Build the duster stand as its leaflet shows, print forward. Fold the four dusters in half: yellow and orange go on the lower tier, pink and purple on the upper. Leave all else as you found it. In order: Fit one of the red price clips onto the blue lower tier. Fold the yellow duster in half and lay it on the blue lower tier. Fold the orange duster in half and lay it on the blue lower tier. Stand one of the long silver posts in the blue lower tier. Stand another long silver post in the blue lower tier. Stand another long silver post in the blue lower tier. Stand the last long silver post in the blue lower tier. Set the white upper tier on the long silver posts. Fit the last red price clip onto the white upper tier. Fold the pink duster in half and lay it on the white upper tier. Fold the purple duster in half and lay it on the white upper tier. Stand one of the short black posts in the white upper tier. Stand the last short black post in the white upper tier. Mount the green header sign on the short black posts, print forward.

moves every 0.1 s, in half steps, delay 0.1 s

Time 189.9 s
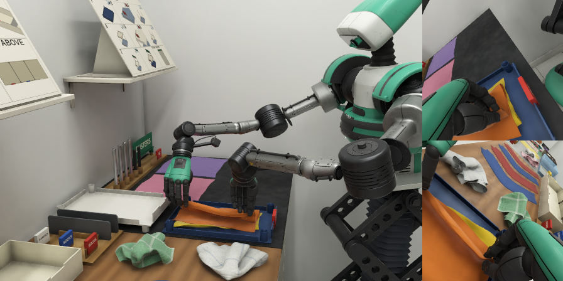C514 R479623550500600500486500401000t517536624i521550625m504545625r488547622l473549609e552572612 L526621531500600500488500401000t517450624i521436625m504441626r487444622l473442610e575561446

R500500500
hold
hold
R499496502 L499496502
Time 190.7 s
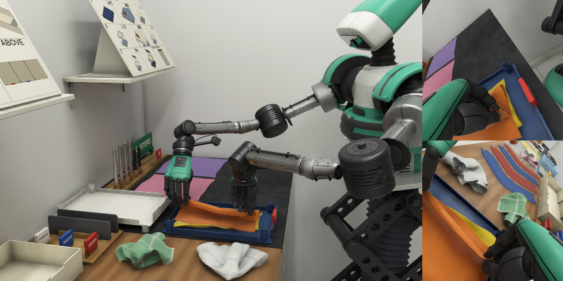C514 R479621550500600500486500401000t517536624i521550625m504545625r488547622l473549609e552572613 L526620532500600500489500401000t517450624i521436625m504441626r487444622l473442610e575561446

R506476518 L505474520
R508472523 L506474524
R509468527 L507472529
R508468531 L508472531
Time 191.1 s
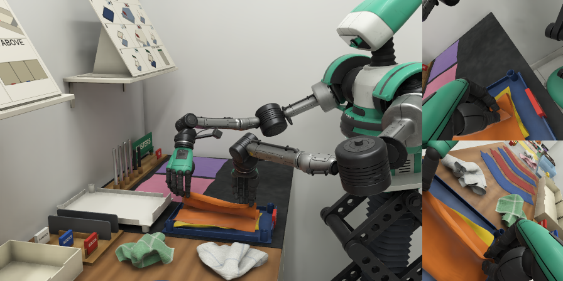C514 R480616554500600500486500401000t517536624i521550625m504545625r488547622l473549609e553572618 L527615536500600500488500401000t517450624i521436625m504441626r487444622l473442610e573560447

R510472534e505494536 L509474536
R511476538 L509478537
R512480540 L510480540e478490519
R510486542 L511482538
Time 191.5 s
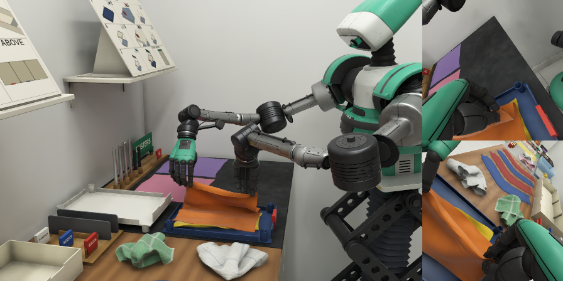C514 R482610562500600500487500401000t517536624i521550625m504545625r488547622l473549609e554571625 L529610544500600500488500401000t517450624i521436625m504441626r487444622l473442610e570559450

R508496539 L510486534
R507504529 L507492529
R504510516 L506496524
R501512504 L506500518
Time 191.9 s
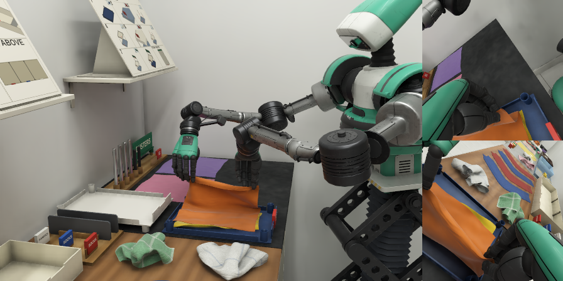C514 R484610569500600500486500401000t517536624i521550625m504545625r488547622l473549609e556572631 L530608551500600500488500401000t517450624i521436625m504441626r487444622l473442610e566557454

R500514500 L503504511
R501510498 L501506504
hold
R500500500
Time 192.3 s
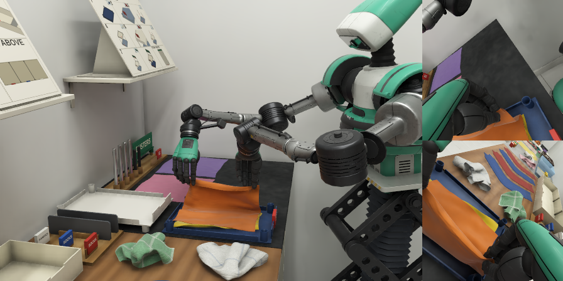C514 R484612569500600500487500401000t517536624i521550625m504545625r488547622l473549609e557573631 L531608553500600500488500401000t517450624i521436625m504441626r487444622l473442610e565558456

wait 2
R501500498 L501500498
R500500494 L500500494
R499500489 L498500485
R496500484 L495500478
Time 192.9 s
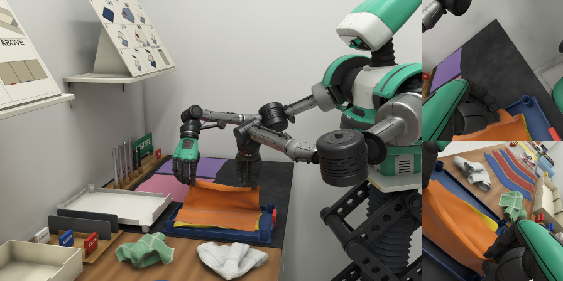C514 R484612568500600500486500401000t517536624i521550625m504545625r488547622l473549609e556573631 L531609552500600500488500401000t517450624i521436625m504441626r487444622l473442610e565558455

R495500478 L495502474
R494502476 L494502469
R493506471 L491506463
R492508467 L490510458
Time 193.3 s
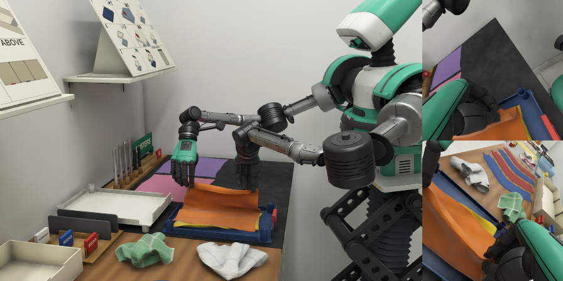C514 R483613564500600500486500401000t517536624i521550625m504545625r488547622l473549609e555573628 L529609546500600500488500401000t517450624i521436625m504441626r487444622l473442610e568558452

R492512467 L489516456
R492514467 L491520456
R492518467 L492526459
R494520469 L491530463e514500485
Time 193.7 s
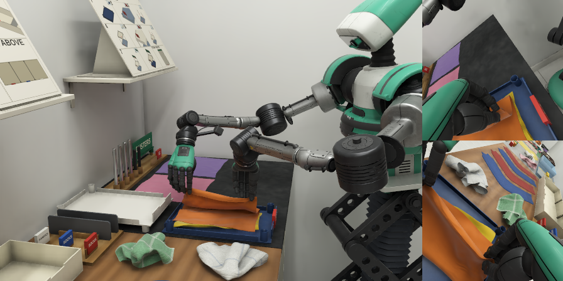C514 R481616557500600500487500401000t517536624i521550625m504545625r488547622l473549609e553573622 L527613537500600500488500401000t517450624i521436625m504441626r487444622l473442610e572559448

R495522474 L492532467
R495520478499500502500 L495530474
R496518484 L495526480
R497518489 L496522484
